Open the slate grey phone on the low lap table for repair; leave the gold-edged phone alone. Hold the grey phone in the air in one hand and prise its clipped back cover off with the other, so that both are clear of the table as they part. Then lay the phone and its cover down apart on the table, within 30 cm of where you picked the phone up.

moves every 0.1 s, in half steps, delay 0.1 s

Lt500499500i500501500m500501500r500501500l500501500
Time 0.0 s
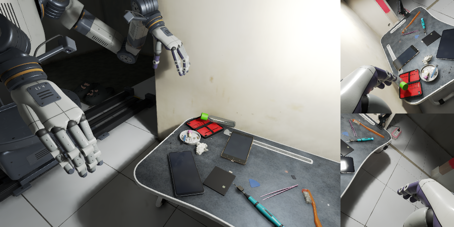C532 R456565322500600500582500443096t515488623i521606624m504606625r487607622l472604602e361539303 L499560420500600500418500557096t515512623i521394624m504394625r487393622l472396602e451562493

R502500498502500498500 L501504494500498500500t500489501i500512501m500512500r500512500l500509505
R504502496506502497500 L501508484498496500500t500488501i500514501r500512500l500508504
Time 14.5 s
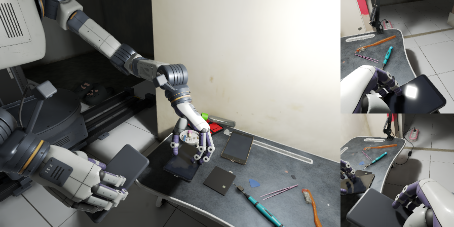C532 R469583320528581552581509442050t517515625i521571625m503588626r487586621l473578609e353554307 L512595346478589461413500549048t517483624i521429624m503411626r487413622l473422609e456559446

R490510495465490507500e504494498 L501540490522508476500
R490512497465490507500 L501540492516508481500
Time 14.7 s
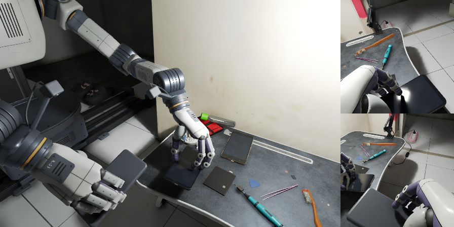C532 R468584319524587543583504444050t517515625i521571625m503588626r487586621l473578609e353553306 L512600345485594469415503552048t517483624i521429624m503411626r487413622l473422609e455559444

R490514497467488507500 L498536496509504489500
R490512497471490508500 L498528498504502494500
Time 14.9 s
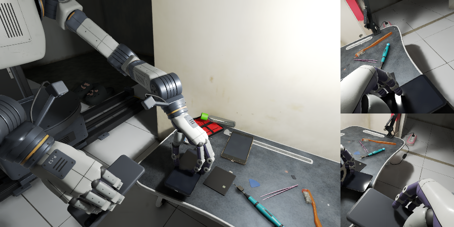C532 R467586319521592533585500447050t517515625i521571625m503588626r487586621l473578609e354552306 L513604345490596474416506555048t517483624i521429624m503411626r487413622l473422609e455559442

R492508495477492506500 L500518500
R496504500484496503500 L500512500
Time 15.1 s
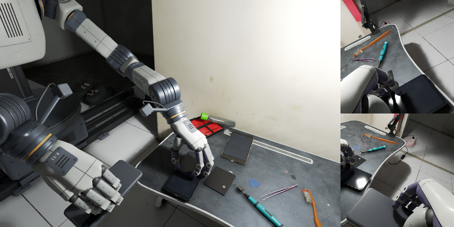C532 R466587318517595525587497450050t517515625i521571625m503588626r487586621l473578609e354552306 L512606345491596475417506555048t517483624i521429624m503411626r487413622l473422609e454560442

R498504500492498501500
R498502500
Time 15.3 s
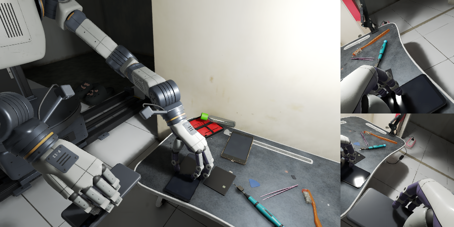C532 R466588318516597520587495451050t517515625i521571625m503588626r487586621l473578609e354551306 L513607345491596475417507555048t517483624i521429624m503411626r487413622l473422609e454560442

hold
hold
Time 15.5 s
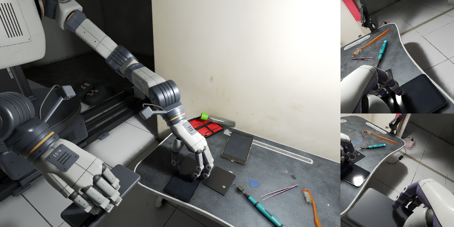C532 R465588318516597520587496452050t517515625i521571625m503588626r487586621l473578609e354551306 L513607345491596475417507555048t517483624i521429624m503411626r487413622l473422609e454560442

hold
Lt499490499i500498501m501510499r500501500l500498500
Lt499501500i500490501m501505499r500498500l500495500
Lt498513500i500482501m501498499r500495500l500487499
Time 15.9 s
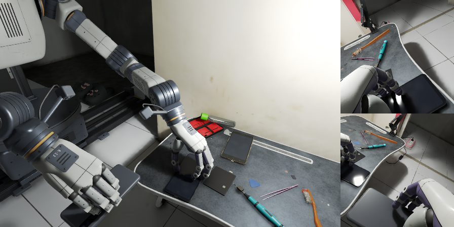C532 R465588318516597520587496452050t517515625i521571625m503588626r487586621l473578609e354551306 L513607345491596475417507555049t517483624i521427625m503411626r487413622l473421609e454560442

Lt498517500i500481500m501496499r500494500l500486498
Lt498518500
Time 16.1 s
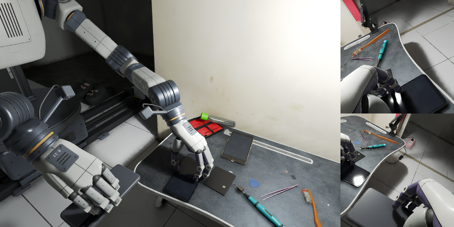C532 R465588318516597520587496452050t517515625i521571625m503588626r487586621l473578609e354551306 L512607345491596475417506555067t515492625i521411626m504409625r487408622l473409608e454560442

Ll500496499
Lt500502500i500499500
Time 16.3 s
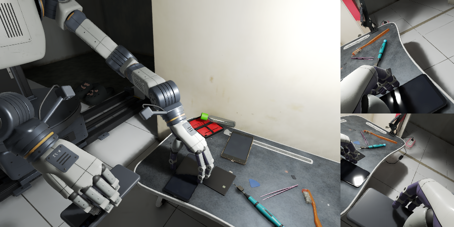C532 R465588318516597520587496452050t517515625i521571625m503588626r487586621l473578609e354551306 L512607345491597475417506555078t515500625i521407625m504407625r487407622l473406607e454560442

hold
hold
Lt500499500
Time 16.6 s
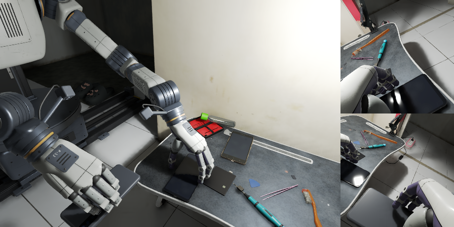C532 R465588318516597520587496452050t517515625i521571625m503588626r487586621l473578609e354551306 L512607345491596475417506555079t515501625i521407625m504407625r487407622l473405607e454560442

R503502506 L500498500
R511504517 L500494500
R523508538 L502482500
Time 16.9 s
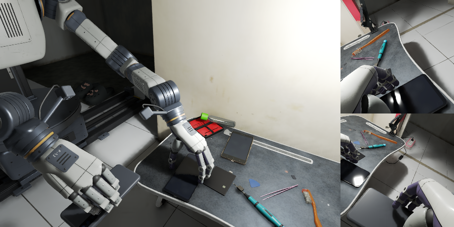C532 R466588319516597520587496451050t517515625i521571625m503588626r487586621l473578609e355552306 L512607345491596475417506555079t515500625i521407626m504407625r487407622l473405607e454560442

R535510561 L502468500
R546514578 L504448504502500498500e517482509
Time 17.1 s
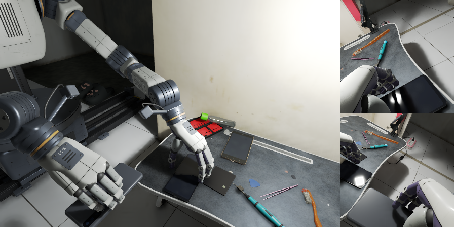C532 R468589322516597520587496451050t517515625i521571625m503588626r487586621l473578609e358553309 L512605345491596475417506555078t515500625i521407626m504407625r487407622l473405607e455559442

R551516589 L507430511506500499500e523472512
R555518591 L517414517510502497500
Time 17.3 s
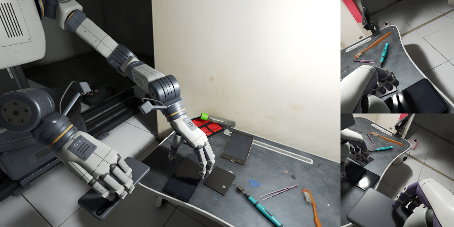C532 R473590330516597520587496452050t517515625i521571625m503588626r487586621l473578609e364554313 L513600345492597476417506555078t515500625i521407626m504407625r487407622l473405607e457557443

R554518593 L522408524514502495500
R553518591 L530404531519502494500
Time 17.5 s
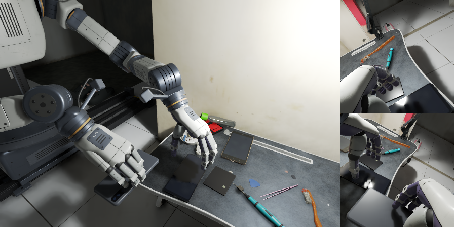C532 R478592339516597520587496452050t517515625i521571625m503588626r487586621l473578609e370555318 L515591347493598480417505555079t515500625i521407626m504407625r487407622l473405607e459553444

R551518589e562492549 L531402535521502492500
R544524574e555478535 L533406537521502494500
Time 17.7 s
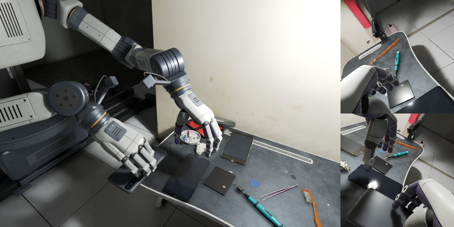C532 R483594348516597520587496452050t517515625i521571625m503588626r487586621l473578609e376555323 L518582351495599486417504556079t515500625i521407626m504407625r487407622l473405607e462548444

R534534555498500500500e544474524 L531414535521500494500
R519542534e529482516 L526428528516500495500
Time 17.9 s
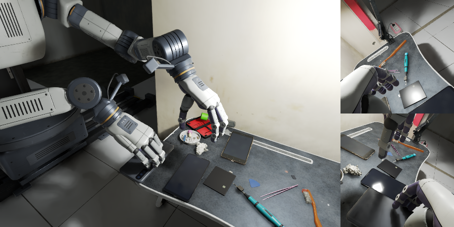C532 R487596355516597520587496452050t517515625i521571625m503588626r487586621l473578609e381552326 L521573355497600492418502557079t515500625i521407626m504407625r487407622l473405607e465543444

R509546517e513494511 L516450519512500495500
R502544504 L511472511
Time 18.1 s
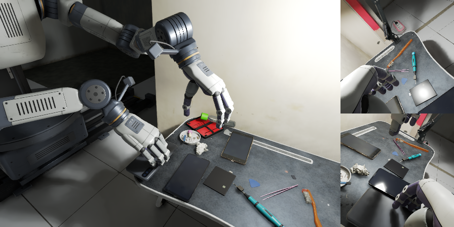C532 R489600358516597519587496452050t517515625i521571625m503588626r487586621l473578609e383551327 L523566357499600498418501557079t515500625i521407626m504407625r487407622l473405607e466539443

R500536500 L506488504
R500522500
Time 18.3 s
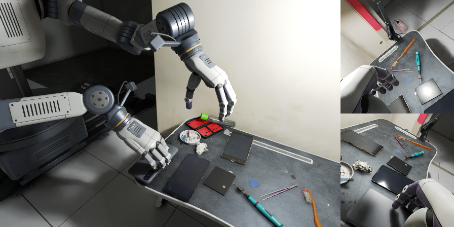C532 R489605358516597520587496452050t517515625i521571625m503588626r487586621l473578609e383552328 L524564358500600500418500557079t515500625i521407626m504407625r487407622l473405607e467538443

R500512500
hold
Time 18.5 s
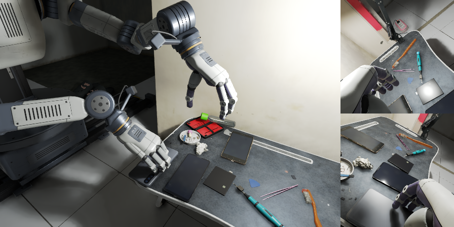C532 R489607358516597520587496452050t517515625i521571625m503588626r487586621l473578609e383552328 L524564358500600500418500557079t515500625i521407626m504407625r487407622l473405607e467538443

hold
Rt499512498
Rt499506500i500505501m501493499r501500500l500504501
Rt498495500i500515501m501500499r500504500l500509500
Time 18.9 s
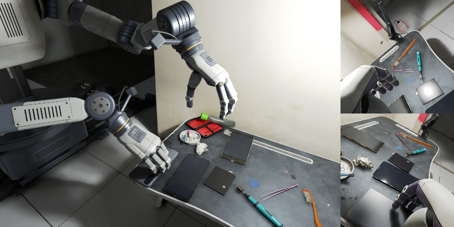C532 R489607358516597520587496452050t517515625i521572625m503588626r487586621l472578609e383553328 L524564358500600500418500557079t515500625i521407626m504407625r487407622l473405607e467538443

Rt498487500i500520501m500505500r500507500l500514498
Rt498485500i500515500m500506500r500507500l500510498
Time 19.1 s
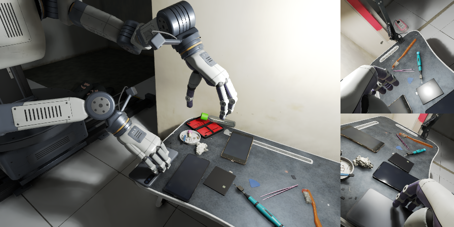C532 R489607358516597520587496452057t516513625i521582626m504588625r488588622l472585609e383553328 L524564358500600500418500557079t515500625i521407626m504407625r487407622l473405607e467538443

R500502500t499487499m500505500
Rt499492499
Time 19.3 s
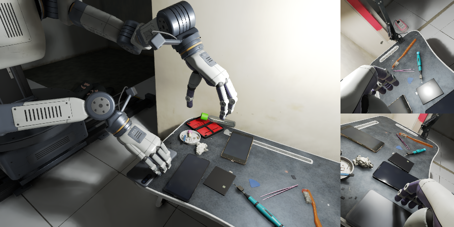C532 R489607358516597520587496452075t515502625i521592626m504593626r488593622l472593608e383553328 L524564358500600500418500557079t515500625i521407626m504407625r487407622l473405607e467538443

Rt500499500l500501500
Rt500502500l500501500
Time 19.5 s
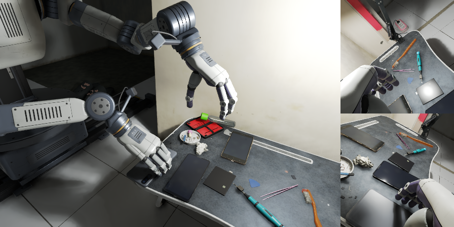C532 R489607358516597520587496452080t515498624i521593626m504594626r488594622l472594607e383553328 L524564358500600500418500557079t515500625i521407626m504407625r487407622l473405607e467538443

Rl500501500
hold
R500496500
R500490500
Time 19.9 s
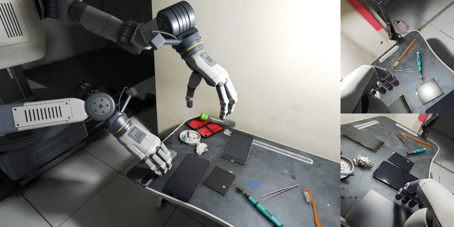C532 R489607358516597520587496452078t515500624i521593626m504594626r488594622l472594608e383553328 L524564358500600500418500557079t515500625i521407626m504407625r487407622l473405607e467538443

R500480500
R500470500
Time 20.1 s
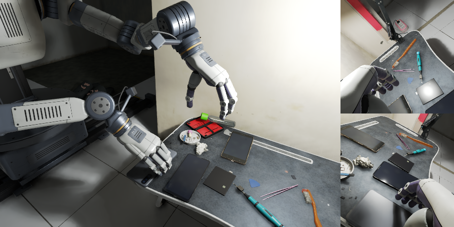C532 R489605358516597520587495452078t515500624i521593626m504594626r488594622l472594608e383552328 L524564358500600500418500557079t515500625i521407626m504407625r487407622l473405607e467538443

R496454498498500502500
R489442491496502504500
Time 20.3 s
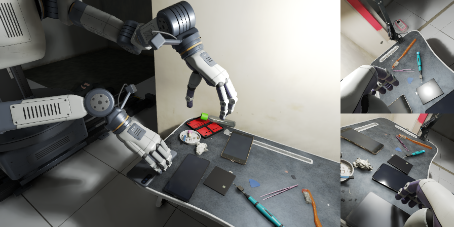C532 R489602358516597519587496452078t515500624i521593626m504594626r488594622l472594608e383550326 L524564358500600500418500557079t515500625i521407626m504407625r487407622l473405607e467538443

R471432482489506509500
R456434470485510515500e497452464
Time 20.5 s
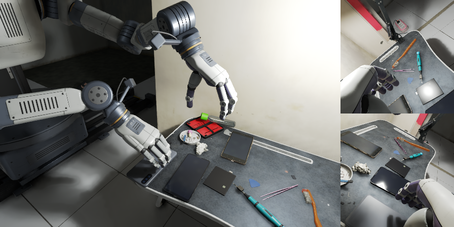C532 R488597357515597518587496451078t515500624i521593626m504594626r488594622l472594608e383547324 L524564358500600500418500557079t515500625i521407626m504407625r487407622l473405607e467538443

R445440463480512518500e499440460
R441450461478512520500
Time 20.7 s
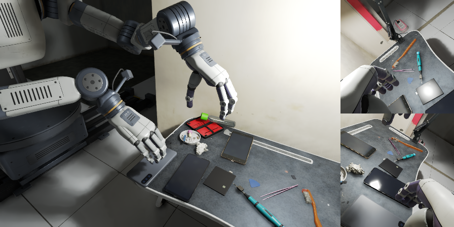C532 R483591353510599512585497448078t515500624i521593626m504594626r488594622l472594608e382542320 L524564358500600500418500557079t515500625i521407626m504407625r487407622l473405607e467538443

R451464468480510518500
R468478477487506513500
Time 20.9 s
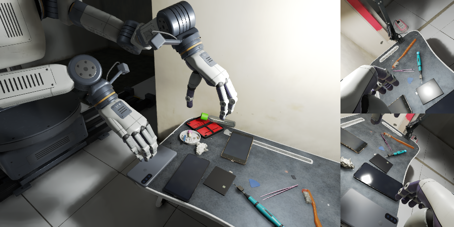C532 R476585349503600503583499444078t515500624i521593626m504594626r488594621l472594608e382538317 L524564358500600500418500557079t515500625i521407626m504407625r487407622l473405607e467538443

R483490487
R492496495498500504500
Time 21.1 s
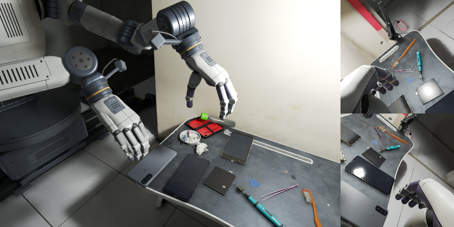C532 R474584347501600500582499443078t515500624i521593626m504594626r488594621l472594608e382536316 L524564358500600500418500557079t515500625i521407626m504407625r487407622l473405607e467538443

hold
hold
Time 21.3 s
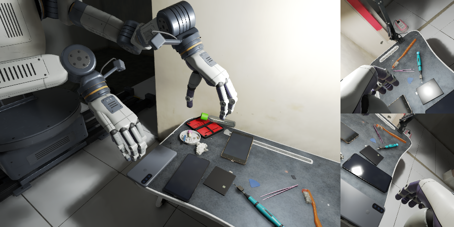C532 R474584347500600500582500443078t515500624i521593626m504594626r488594621l472594608e382536316 L524564358500600500418500557079t515500625i521407626m504407625r487407622l473405607e467538443

hold
hold
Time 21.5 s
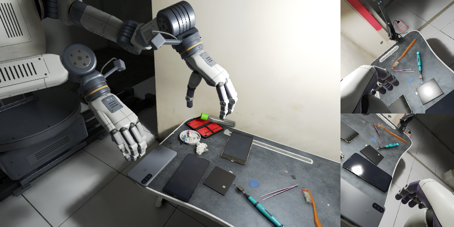C532 R474584347500600500582500443078t515500624i521593626m504594626r488594621l472594608e382536316 L524564358500600500418500557079t515500625i521407626m504407625r487407622l473405607e467538443

hold
hold
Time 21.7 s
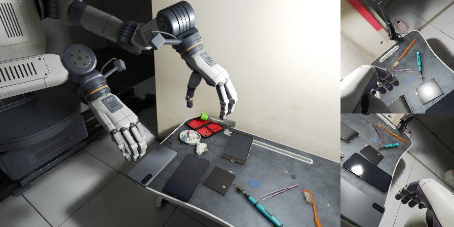C532 R474584347500600500582500443078t515500624i521593626m504594626r488594621l472594608e382536316 L524564358500600500418500557079t515500625i521407626m504407625r487407622l473405607e467538443

hold
hold
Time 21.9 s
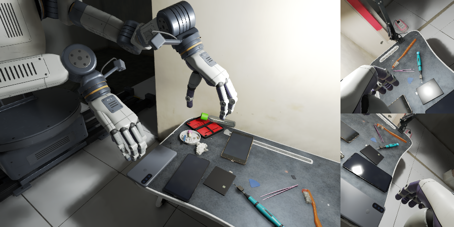C532 R474584347500600500582500443078t515500624i521593626m504594626r488594621l472594608e382536316 L524564358500600500418500557079t515500625i521407626m504407625r487407622l473405607e467538443

hold
hold
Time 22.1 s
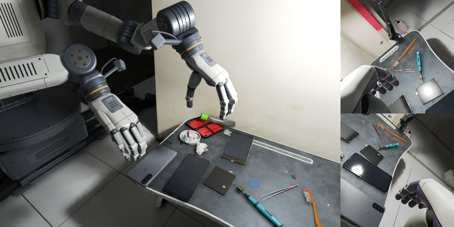C532 R474584347500600500582500443078t515500624i521593626m504594626r488594621l472594608e382536316 L524564358500600500418500557079t515500625i521407626m504407625r487407622l473405607e467538443

done
